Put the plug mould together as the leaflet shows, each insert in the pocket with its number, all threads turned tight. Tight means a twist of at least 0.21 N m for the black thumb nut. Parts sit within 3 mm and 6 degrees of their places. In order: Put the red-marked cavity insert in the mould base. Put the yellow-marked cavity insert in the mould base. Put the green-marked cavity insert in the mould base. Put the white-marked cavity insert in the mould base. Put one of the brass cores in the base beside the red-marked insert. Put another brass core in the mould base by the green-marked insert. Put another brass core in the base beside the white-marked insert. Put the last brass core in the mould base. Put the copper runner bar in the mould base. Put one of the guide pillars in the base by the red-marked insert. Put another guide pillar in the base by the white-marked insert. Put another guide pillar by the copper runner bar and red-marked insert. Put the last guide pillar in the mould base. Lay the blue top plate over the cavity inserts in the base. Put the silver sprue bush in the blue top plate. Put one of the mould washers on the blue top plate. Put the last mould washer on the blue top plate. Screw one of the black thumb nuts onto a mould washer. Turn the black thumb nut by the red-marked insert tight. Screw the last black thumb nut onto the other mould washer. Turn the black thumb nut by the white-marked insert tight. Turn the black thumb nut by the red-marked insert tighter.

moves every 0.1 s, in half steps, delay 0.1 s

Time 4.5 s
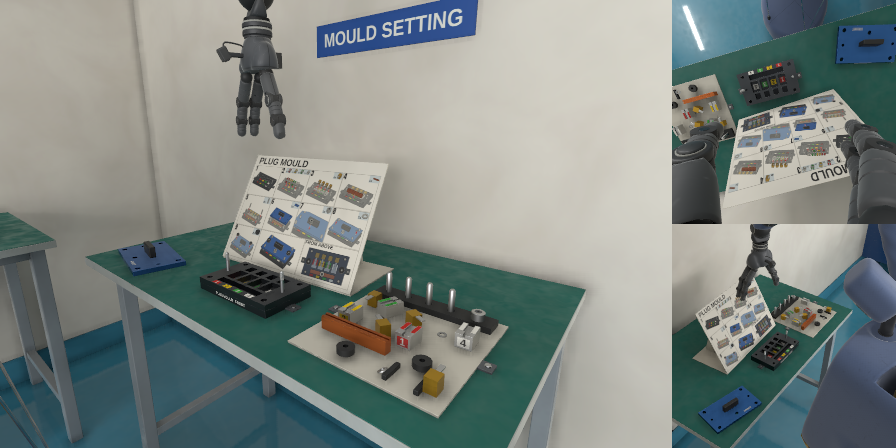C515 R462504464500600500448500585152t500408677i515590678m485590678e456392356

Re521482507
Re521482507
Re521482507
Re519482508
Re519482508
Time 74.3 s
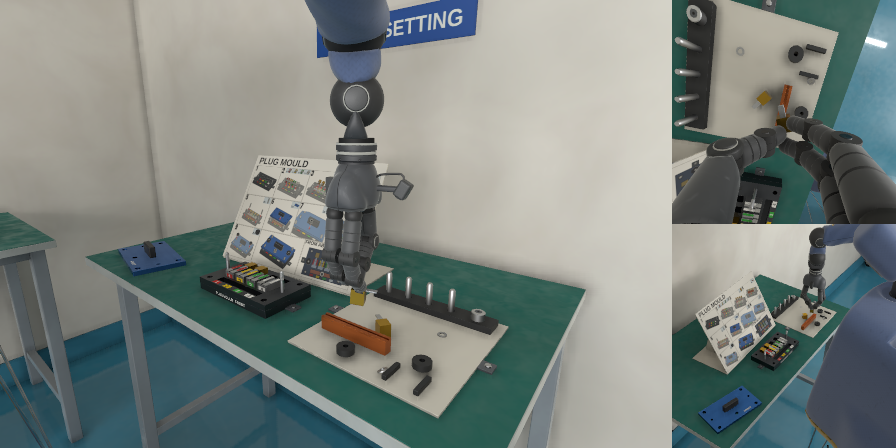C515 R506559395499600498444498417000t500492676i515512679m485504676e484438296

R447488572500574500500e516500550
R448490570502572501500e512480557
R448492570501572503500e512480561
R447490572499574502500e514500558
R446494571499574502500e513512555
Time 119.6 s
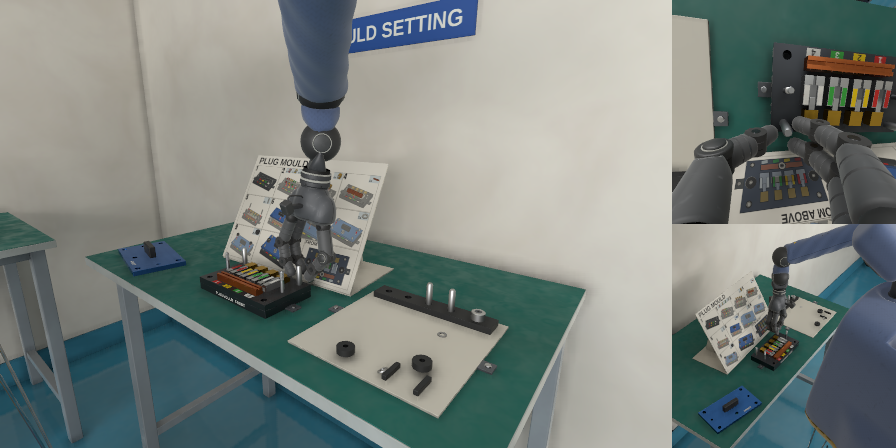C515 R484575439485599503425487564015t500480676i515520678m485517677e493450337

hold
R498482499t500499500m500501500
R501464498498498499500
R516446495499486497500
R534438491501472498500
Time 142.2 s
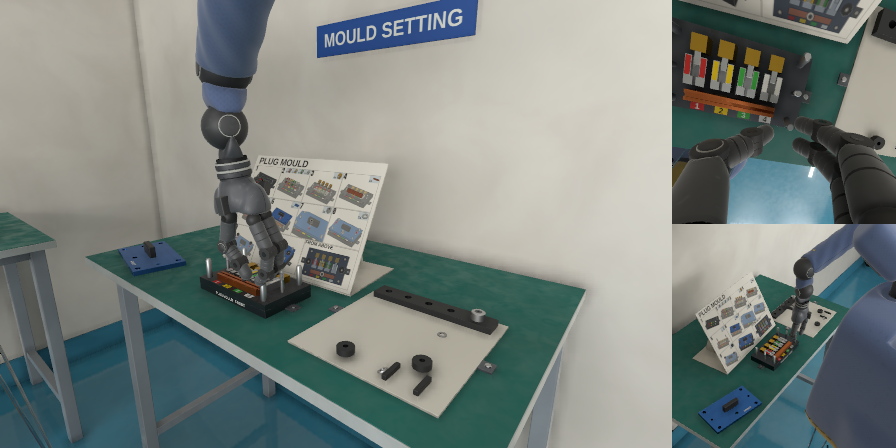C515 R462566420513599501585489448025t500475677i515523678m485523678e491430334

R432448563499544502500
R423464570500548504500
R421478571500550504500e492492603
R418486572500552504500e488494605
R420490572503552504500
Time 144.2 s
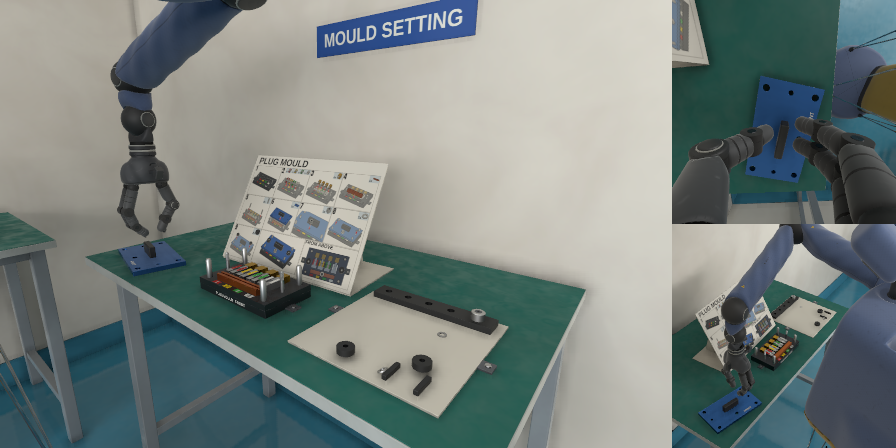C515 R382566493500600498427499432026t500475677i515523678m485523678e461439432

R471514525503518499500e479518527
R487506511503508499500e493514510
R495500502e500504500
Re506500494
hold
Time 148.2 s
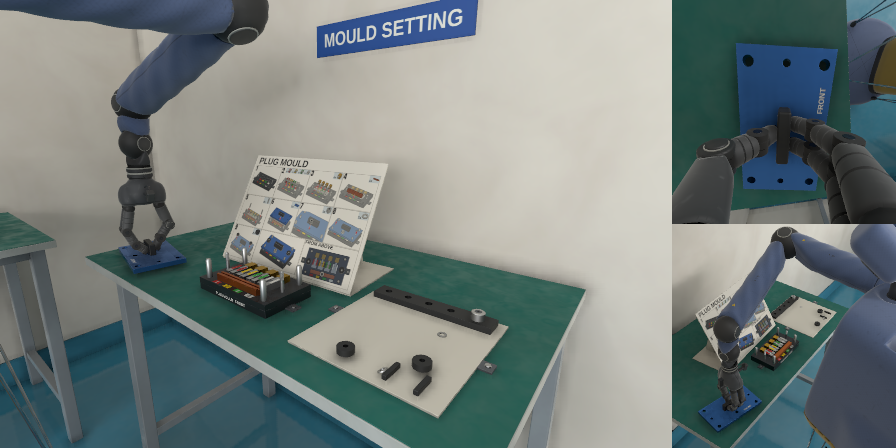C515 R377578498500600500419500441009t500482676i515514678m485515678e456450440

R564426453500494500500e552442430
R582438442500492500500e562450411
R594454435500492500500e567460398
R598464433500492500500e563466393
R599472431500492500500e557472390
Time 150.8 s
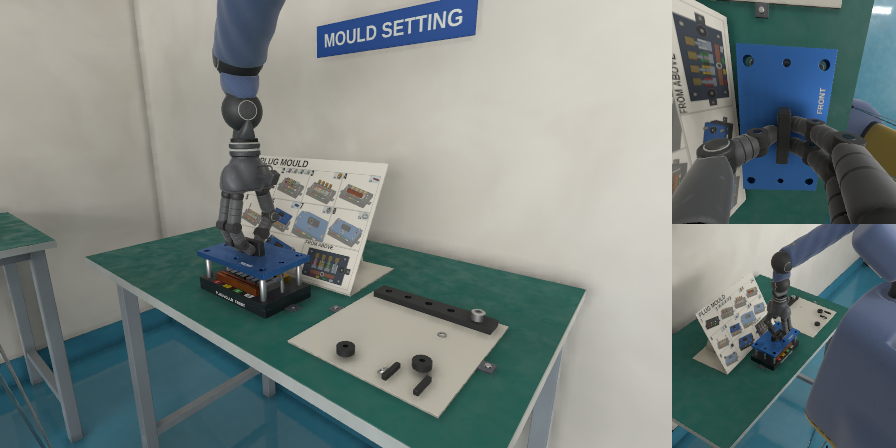C515 R457561443500600500435500424009t500482676i515514678m485515678e491430352

hold
R497494501499502502500
R497498501498502504500
R497502501498502504500
R497502501
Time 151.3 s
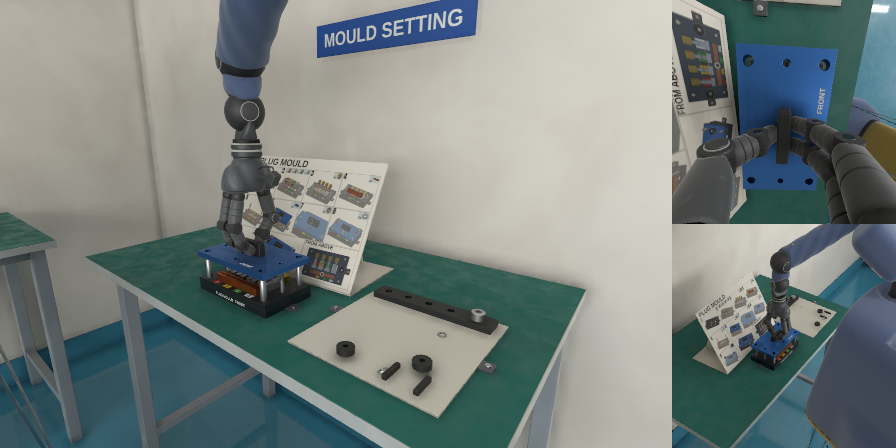C515 R456562443498600499435498424009t500483676i515514678m485515678e491431353

R497502501
R497502501
R497502501
R497500501
R498498499
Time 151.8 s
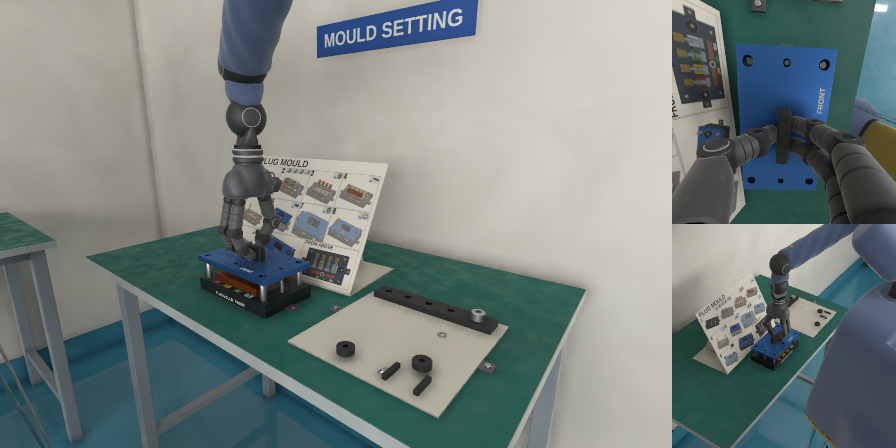C515 R457564443498600499434498424009t500483676i515514678m485515678e491433353

hold
R497492501
hold
hold
R496496500e498500504
R496502500e500502500
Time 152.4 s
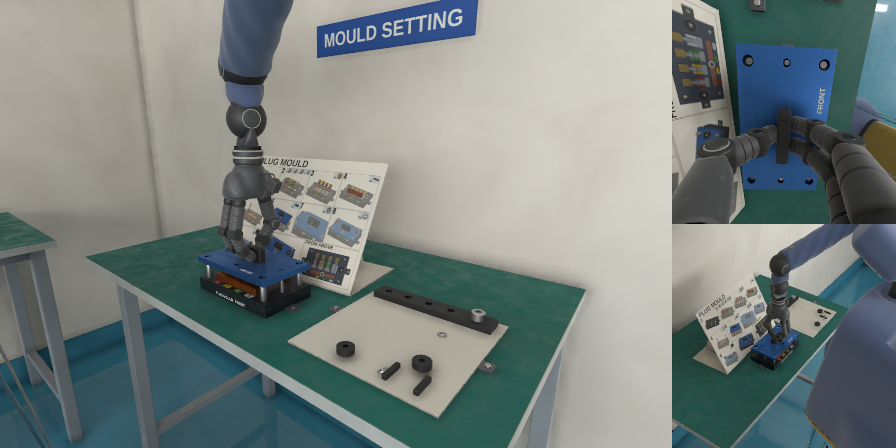C515 R456565443498600499434498425009t500482676i515514678m485515678e491433353

R497504501e501508498
R498506499e502512496
R498504499e501510498
R497504501e501510498
R497504501e501508498
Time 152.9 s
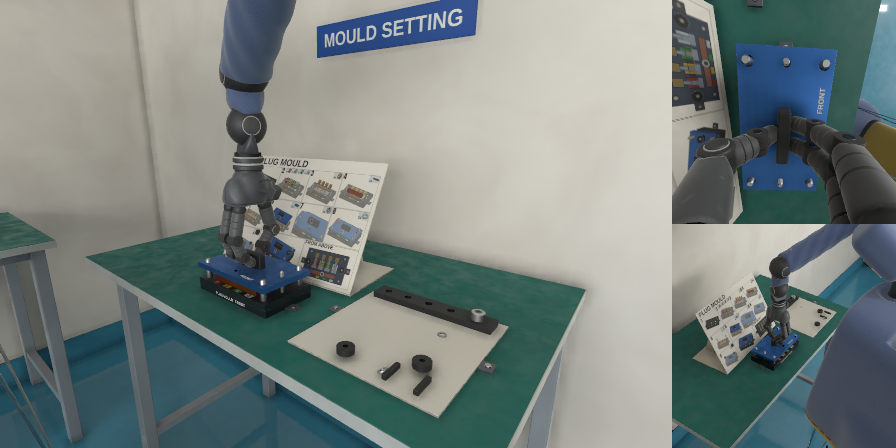C515 R456568443498600499434498425009t500483676i515514678m485515678e492435354

R497502501e501508498
Re500504500
hold
hold
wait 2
R496492498
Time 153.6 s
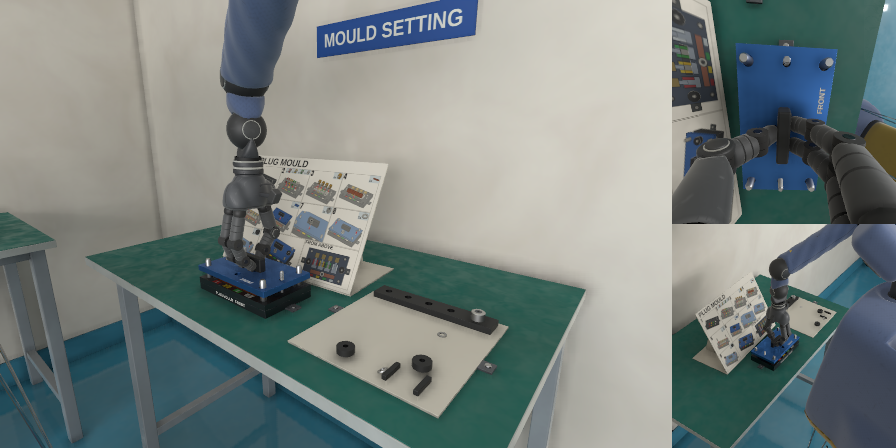C515 R456570443498600499434498425009t500483676i515514678m485515678e492436354

hold
hold
hold
R497498501t500515494i500488495m500488495
Rt500499500i500499500m500499500
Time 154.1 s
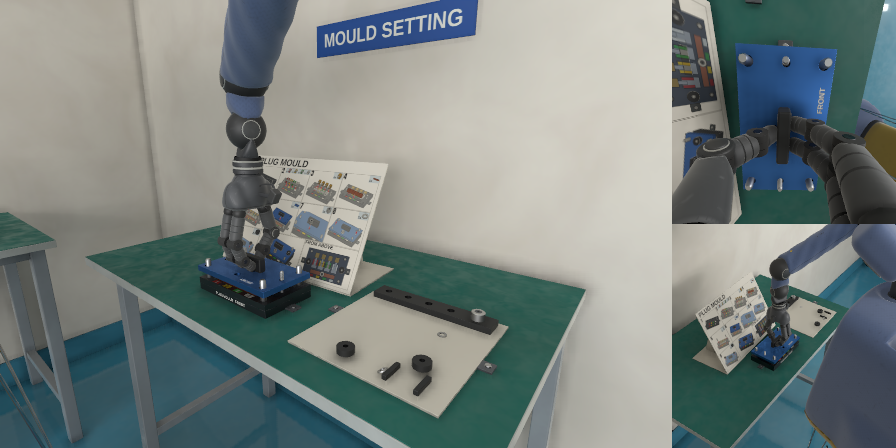C515 R456570443498600499434498424009t500482676i515514678m485515678e492436354

Rt500498500i500501500m500501500
Rt500498500i500502500m500503500
Rt500497500i500504500m500504500
Rt500496500i500507500m500506500
hold
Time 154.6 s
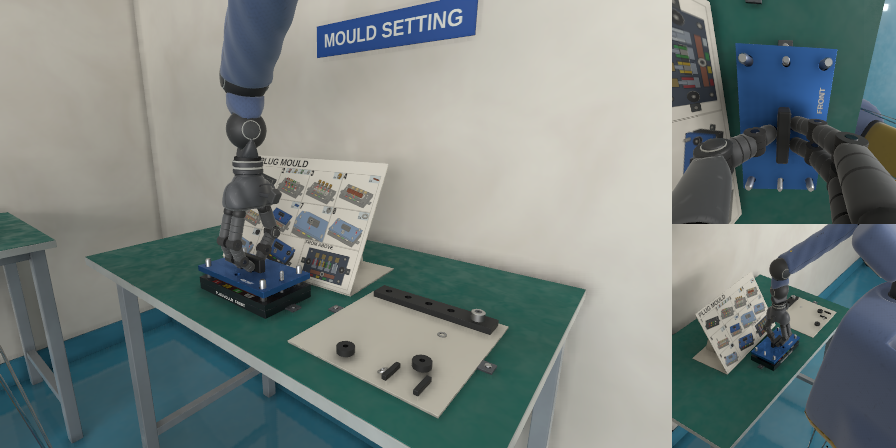C515 R456570443498600499434498425017t500478677i515518679m485519678e492436354

Rt500499500
Ri500501500
hold
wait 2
R500482500t500496500i500503500m500503500
R505466498
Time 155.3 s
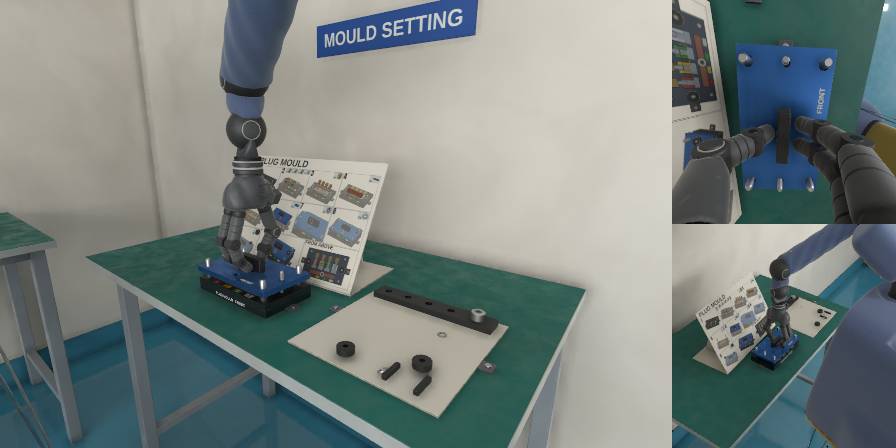C515 R456570443498600499434498425024t500476677i515523679m485523678e492436354

R525450491499502502500
R551446482501504503500e496468448
R580454470500508504500e497474435
R600468463502510505500e496486427
R611482463502510505500e498500428
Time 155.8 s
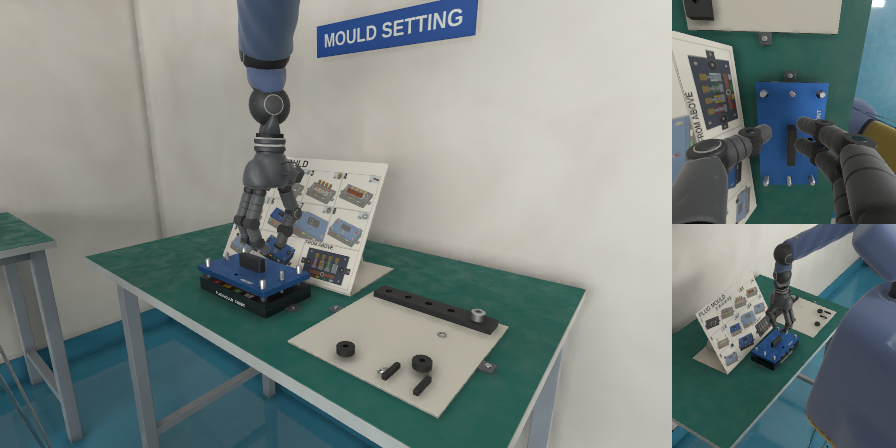C515 R470558438495600499431496427030t500472677i515526679m485526679e491429343

R614488462502510505500e497506442
R615496460502510505500
R613502459503510504500
R611506460501510503500
R611506460501510503500
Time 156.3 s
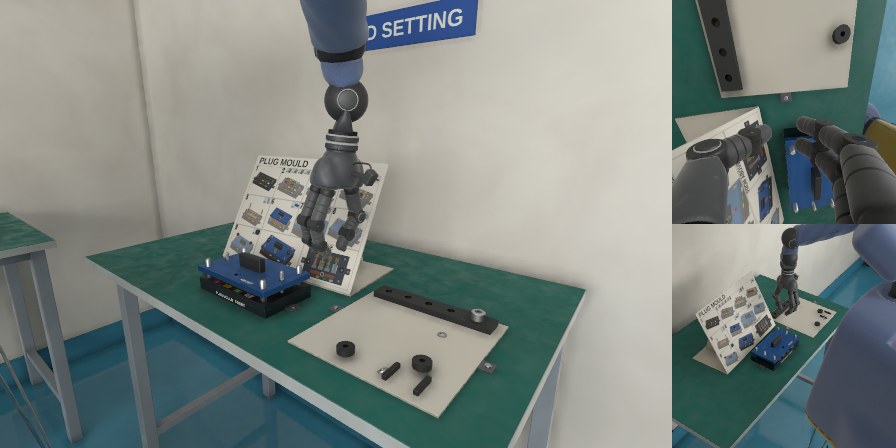C515 R501557427489599502425493434031t500472677i515526679m485526679e490430328

R612508461503510504500e501514489
R611512460503510504500e503516499
R610514462502510501500e504518509
R612516461504510502500
R611518460503510504500
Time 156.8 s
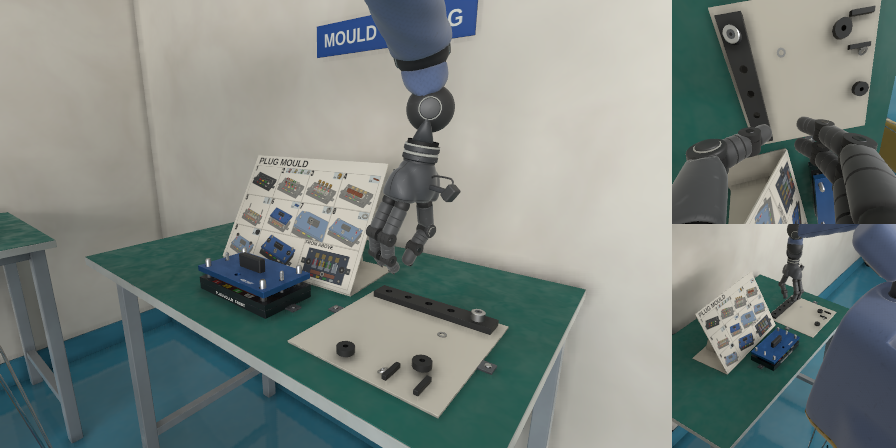C515 R535562416484599506419491442031t500472677i515526679m485526679e491435326

R608520461503510504500
R598520467502510501500
R582522470502508501500
R556518480
R533512489501504498500
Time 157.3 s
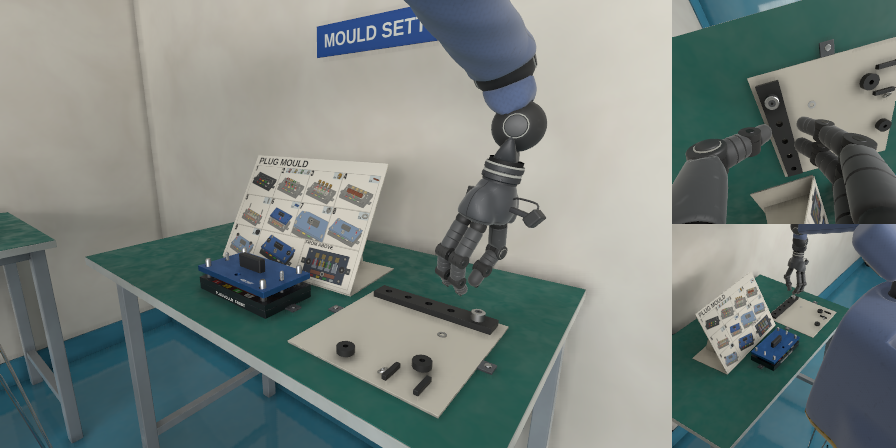C515 R559567407480598510416488448031t500472677i515526679m485526679e493442334

R514504496
hold
hold
R498510504
R500524504499498497500
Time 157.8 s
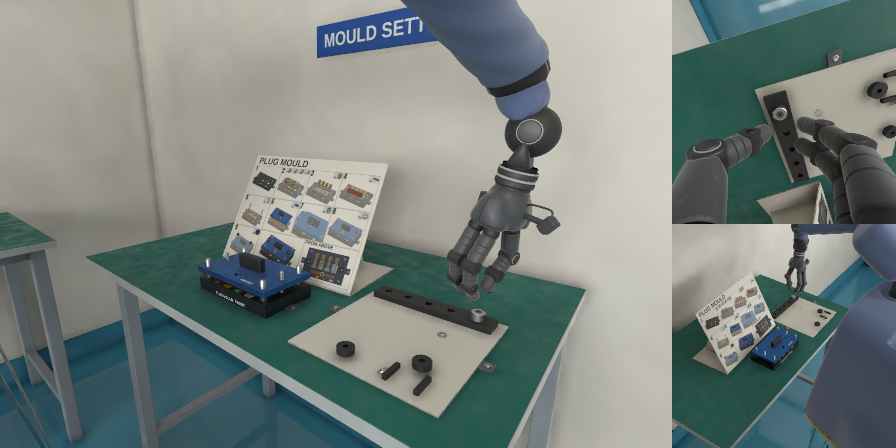C515 R562569406481598510415489449031t500472677i515526679m485526679e493444337

R499530502
R497526501
R496524500
R495522502
R496516503e501532514
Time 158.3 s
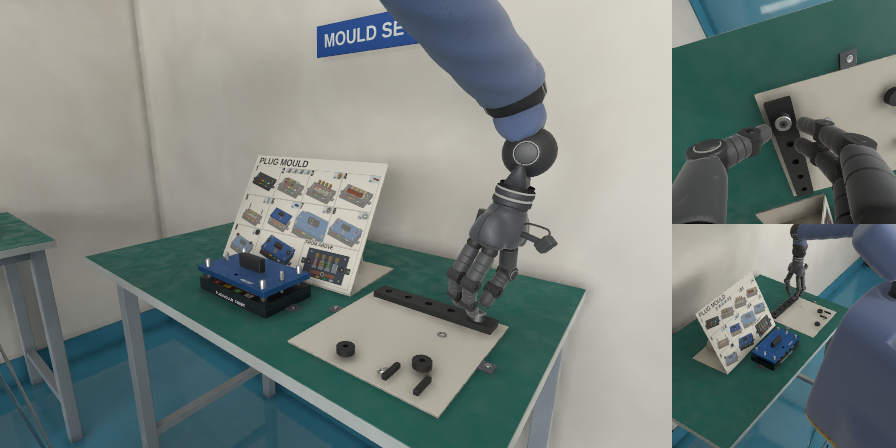C515 R563577406482598510415490448031t500472677i515526679m485526679e493449338

R497510501e501532512
R498508499
R497504501
hold
R496498500
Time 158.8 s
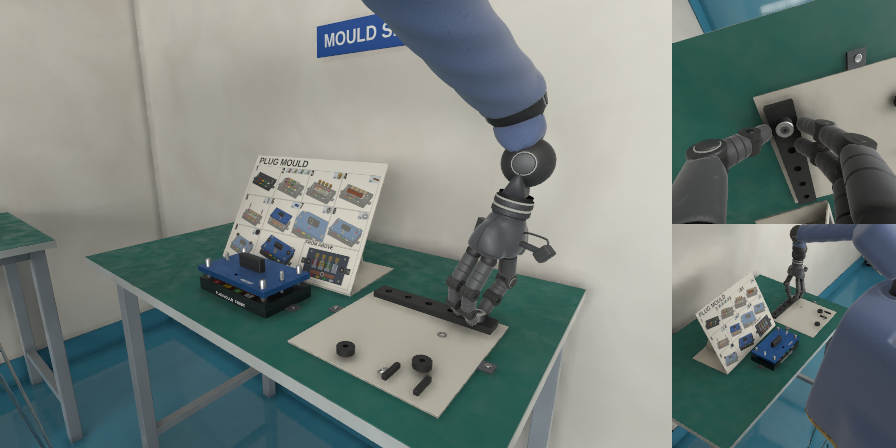C515 R563580407482598510415490448031t500472677i515526679m485526679e494453339

Rt500505500i500493500m500494500
hold
Rt500505500m500494500
Rt500499500i500493499m500494500
Ri500497499m500494500
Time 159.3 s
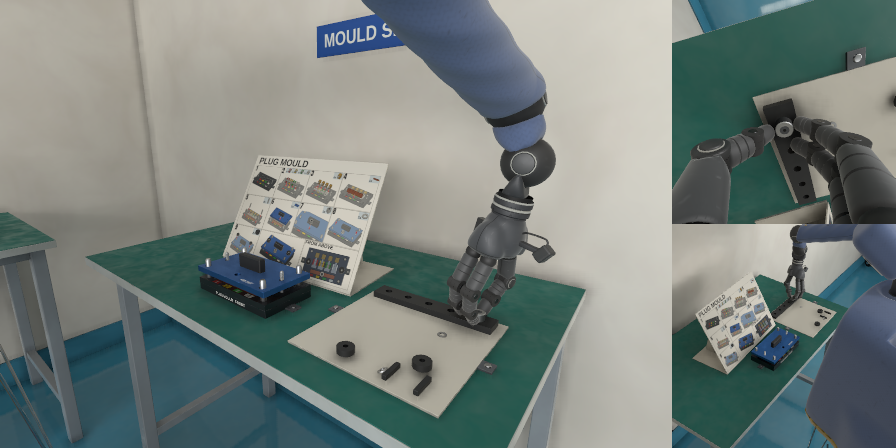C515 R563580407482598510415490448022t500476677i515522679m485520679e494453339

Rm500494500
Rm500494500
Rm500494500
Rm500494499
Rt500503500i500496499m500498499
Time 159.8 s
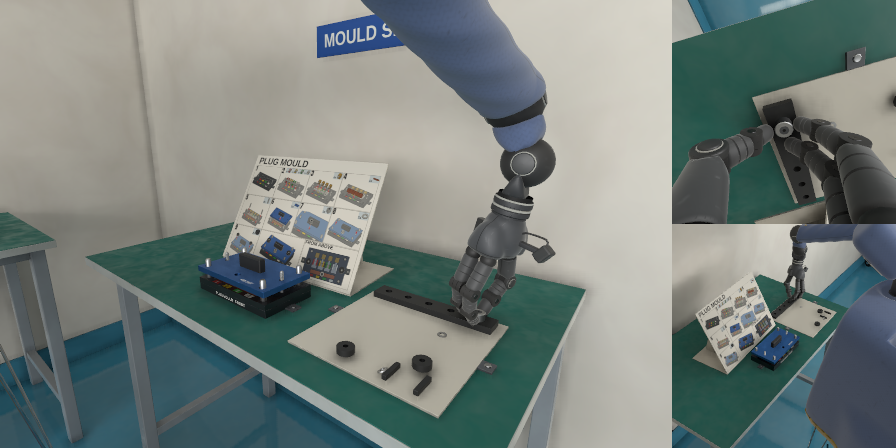C515 R563580407482598510415490448019t500475677i515521679m485511679e494453339

Rt500506498i500494498m500498498
Rt500508497i500491497m500497498
Rt500507497
hold
hold
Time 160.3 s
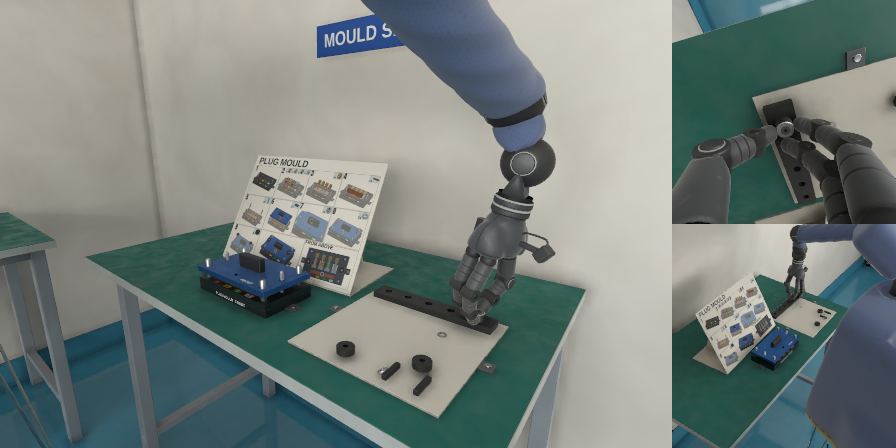C515 R563580407482598510415490448011t500480675i515521679m485506676e494453339

R497496501
hold
R497494501
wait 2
R497492501
hold
R497490501
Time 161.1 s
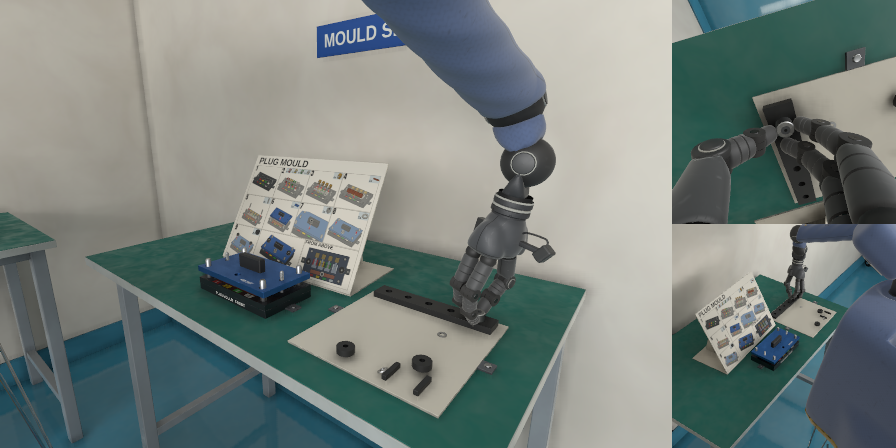C515 R563580407482598510415490448011t500480675i515521679m485506676e494453339

R497478501t500504499m500498499
R493464501
R474450506500490500500
R449444514500480500500t500505499
R421448521498470499500
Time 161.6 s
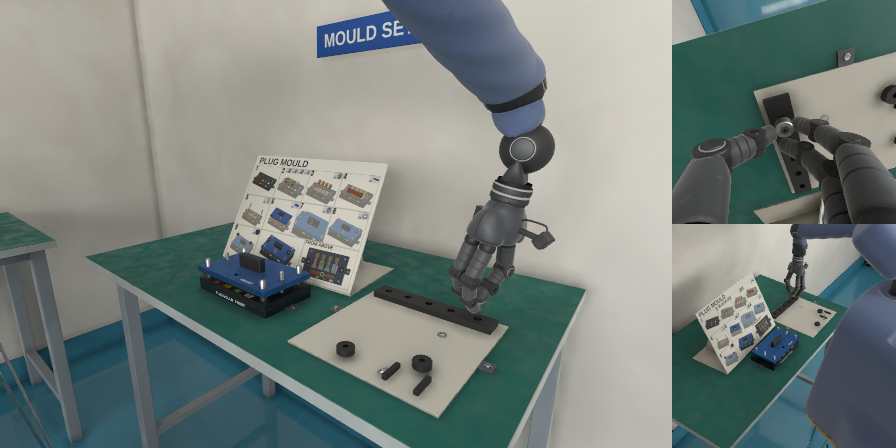C515 R559572408482598509418490444009t500480675i515519678m485505675e493446334

R402456526499462502500
R391466529499458502500
R387472532499456502500
R385476531499454502500e496466507
R385478531501454503500
